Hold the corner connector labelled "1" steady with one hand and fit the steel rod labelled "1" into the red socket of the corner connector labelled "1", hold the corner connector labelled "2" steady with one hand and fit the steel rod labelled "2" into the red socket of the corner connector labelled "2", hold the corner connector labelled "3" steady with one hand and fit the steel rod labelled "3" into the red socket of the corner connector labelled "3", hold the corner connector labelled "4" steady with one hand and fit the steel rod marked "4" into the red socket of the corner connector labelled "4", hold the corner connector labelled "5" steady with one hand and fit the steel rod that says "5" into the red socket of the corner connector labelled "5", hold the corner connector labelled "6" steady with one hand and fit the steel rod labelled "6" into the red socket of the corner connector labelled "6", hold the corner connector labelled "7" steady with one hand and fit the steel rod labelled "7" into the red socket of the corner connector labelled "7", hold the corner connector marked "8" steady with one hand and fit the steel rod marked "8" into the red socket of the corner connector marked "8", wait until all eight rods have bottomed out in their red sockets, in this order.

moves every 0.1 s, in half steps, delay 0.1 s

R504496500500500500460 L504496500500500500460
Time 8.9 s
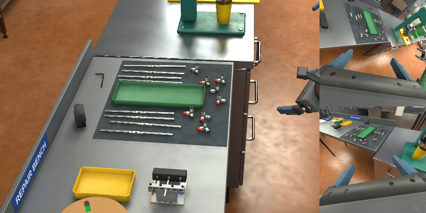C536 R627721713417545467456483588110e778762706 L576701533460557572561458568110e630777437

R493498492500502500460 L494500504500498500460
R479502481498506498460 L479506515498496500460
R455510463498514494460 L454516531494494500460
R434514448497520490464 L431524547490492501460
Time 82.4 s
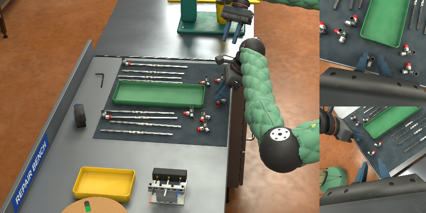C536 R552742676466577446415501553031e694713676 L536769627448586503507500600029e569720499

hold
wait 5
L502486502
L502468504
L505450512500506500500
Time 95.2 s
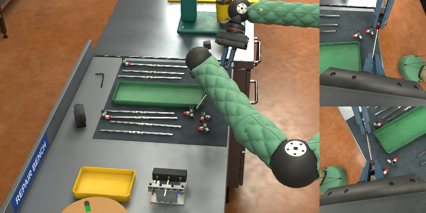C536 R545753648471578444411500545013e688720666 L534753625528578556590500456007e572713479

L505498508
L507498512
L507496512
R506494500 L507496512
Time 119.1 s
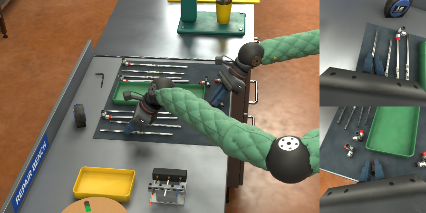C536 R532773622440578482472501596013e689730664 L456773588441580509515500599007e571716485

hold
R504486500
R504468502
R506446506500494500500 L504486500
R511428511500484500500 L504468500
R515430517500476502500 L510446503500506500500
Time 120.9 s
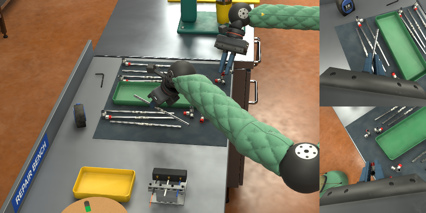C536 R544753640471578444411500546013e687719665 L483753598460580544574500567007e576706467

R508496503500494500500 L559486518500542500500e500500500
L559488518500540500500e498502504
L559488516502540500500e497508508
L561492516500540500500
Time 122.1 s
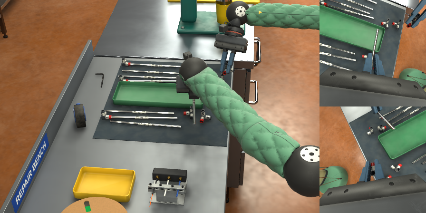C536 R544753641474578443409500542013e687719664 L517752608507580559599501488007e576706465

L559500516500538498500
L556500522500534500500
L552498531500526500500
L540496533500516500500
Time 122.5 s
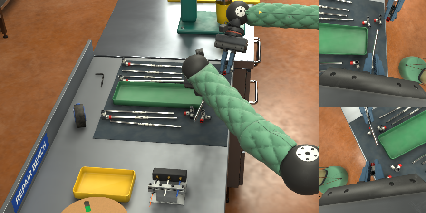C536 R544753641474578443409500542013e687719664 L529753612522580556593500463007e575709470

L528496532500508500500
L518496523
L509494511
L506494504
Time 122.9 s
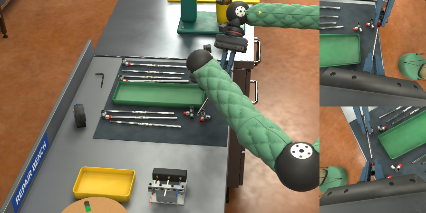C536 R544753641474578443409500542013e687719664 L533753618525580554591500458007e574710473

hold
hold
L502496500
hold
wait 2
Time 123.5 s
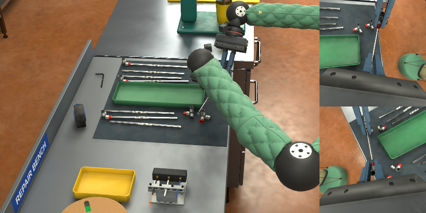C536 R544753641474578443409500542013e687719664 L533753619525580554591500458007e574710473

hold
hold
L502496498
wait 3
L504496502e495504516
L506496506
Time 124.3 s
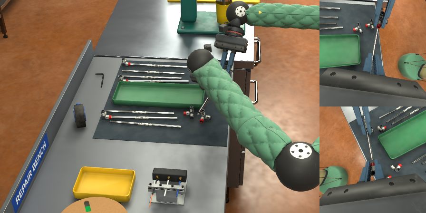C536 R544753641474578443409500542013e687719664 L533753619525580554591500458007e574710473

L509496509
L509496511
R504496500 L509494509
L509494509498500502500
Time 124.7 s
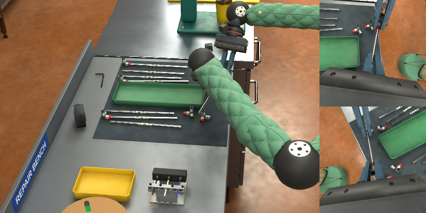C536 R544753641474578443409500542013e687719664 L534753621525580554591500458007e573710475

L509494509
L509496511
L507498510
L509498511
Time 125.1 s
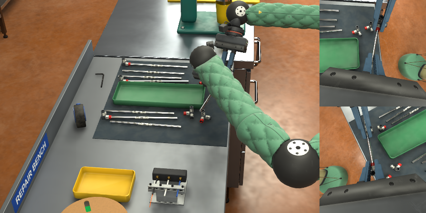C536 R545753642474578443409500542013e687719664 L535753622525581553591500458007e573711476

L509498513
L511498515
L511496513
hold
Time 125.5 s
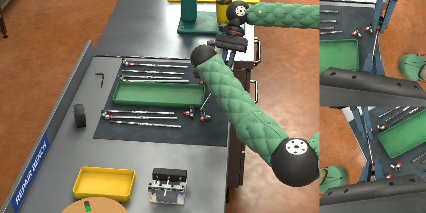C536 R545753642474578443409500542013e687718664 L536753624524581553591500458007e572711478

hold
hold
L504498498502502498514
L499498492502502498513
L499504490
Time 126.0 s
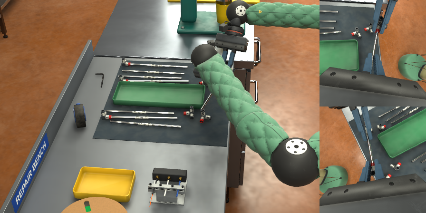C536 R545753642474578443409500542013e687718664 L536753624525581553591500458007e572711478

L499510492
L502510496
L502504498
hold
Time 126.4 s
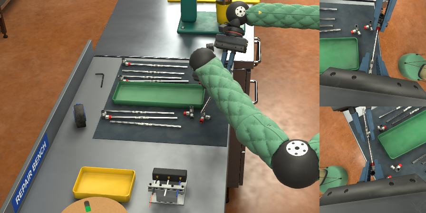C536 R544753641474578443409500542013e687719664 L535756623526581553590500457020e573712477

hold
L504496500500500502480
hold
hold
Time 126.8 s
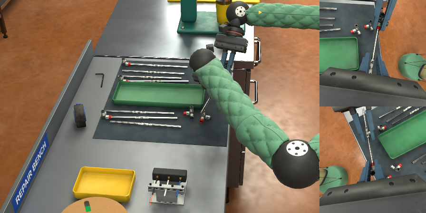C536 R544753641474578443409500542013e687719664 L536756623525581553590500457014e573712477

hold
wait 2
L502494502500500500500
L507494510
L513494519
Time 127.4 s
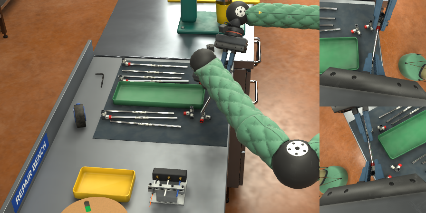C536 R544753641473578443409500543013e687719664 L535756623525581553590500457007e572712477

L518492527
L518492529
L518494527
L518496525
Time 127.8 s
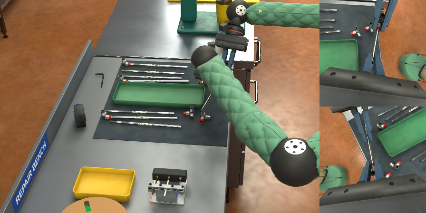C536 R545753644474579444410500543013e687718665 L537755626524582552591500458007e572712480

L515496521
hold
hold
L508496503
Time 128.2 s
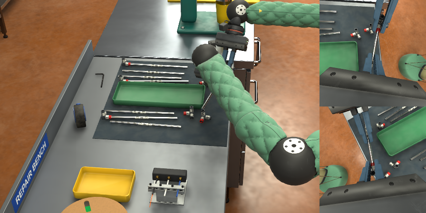C536 R545753644474579444410500543013e687718665 L537755627524582552591500458007e572713480

L504496494
L499496484
L497496480
L497496484
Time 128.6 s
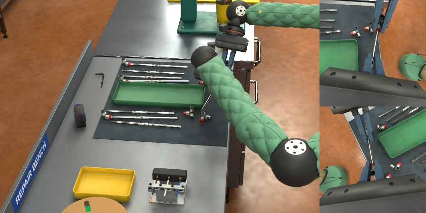C536 R544753642474578444409500542013e687718664 L536755624525581553591500458007e572712479

L499494492
hold
hold
L504494502
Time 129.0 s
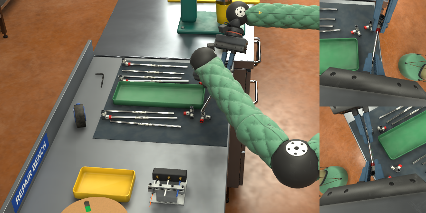C536 R544753641473578443409500542013e686719664 L536755623525581553591500458007e572712477

R506496504500500500518 L504494504
L504494504
hold
hold
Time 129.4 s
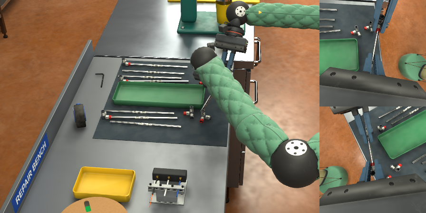C536 R544753641474578443409500542030e687719664 L536755624525581553591500457007e572712478

hold
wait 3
R506492500
R506478504
R507464512500504500497 L502496496
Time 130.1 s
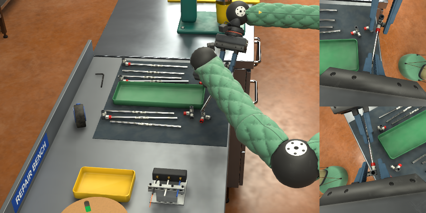C536 R545752642474578443409500542031e687718664 L536755624525581553590500457007e572712478

R507456518500512500500 L493494484500496500500
R506458524500522500500 L482492469500492500500
R500478526500530502500 L463490458500484500500
R493500522500536502500 L449490453500474500500
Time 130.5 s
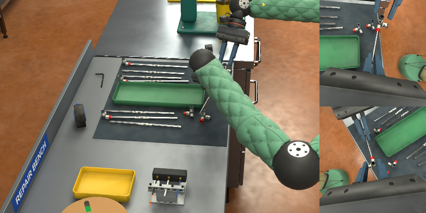C536 R544745646466578447416500555028e691716670 L532755619522581555593500463007e574710473

R491518519500540500500 L443488460500466500500
R491520519500540500500 L442488468500460500500
R493522520500540500500e504520500 L442486474500460500500
R495522520500540500500e500522496 L446486475498460500500
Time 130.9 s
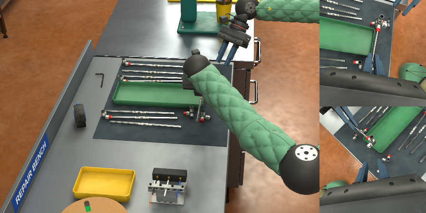C536 R542750650453578459435500576028e695720675 L519753612508581559599499488007e576708468

R493522518500538500500 L446486475498460502500
R493520518500538502500 L446488475500460502500
R493520518500540502500 L446492475500460500500e498496504
R495522518500540502500 L446492473500460500500
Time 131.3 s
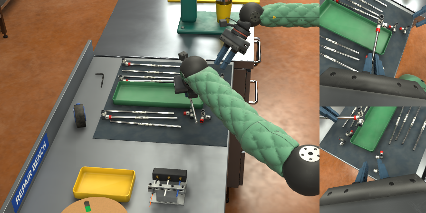C536 R540755654444578471455500589028e698722678 L509752608493581558599499513007e576706465

R495522520500538500500 L444492474498460500500
R495520518500536500500 L444496472498460500500
R497514516502530500500 L446496473500460500500
R501508510502520500500 L446498471500460502500
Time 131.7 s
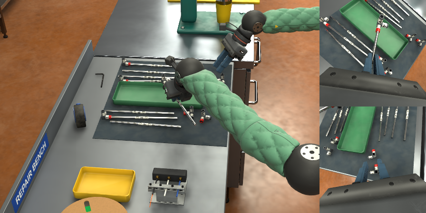C536 R538760658438578488482500598028e699722679 L496752602476581553590499543007e577704464

R502502504500510500500 L446500471500460502500
L446502471498460500500
R504498500 L448504471498460500500
L446506471498460500500
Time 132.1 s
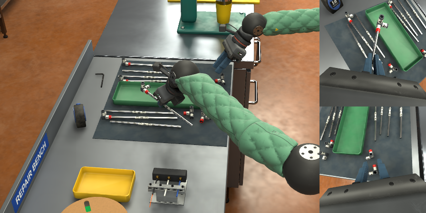C536 R538761659438578491486500599028e699722679 L485753597464582545577499564007e576705465

R504496500 L448508471500460502500
L448508471500460502500
L450510469498460500500
L450510469498460500500
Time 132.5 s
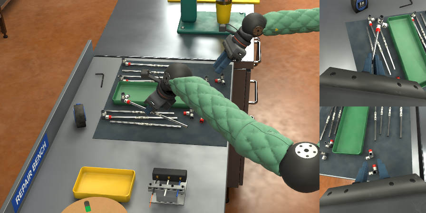C536 R538761659438578491486500599028e699722679 L473756590451582531553499585007e575707470

L450512471500460500500
L450514471500460500500e482518555
L452522471498462500500
L458530475498466502500
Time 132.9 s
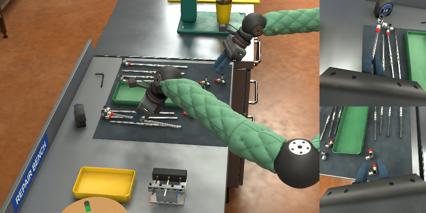C536 R538761659438578491486500599028e699722679 L463759585446582518530499595007e573709474

L475546482498476502500
L485554487500486500500
L498546494500494500500
L502530496
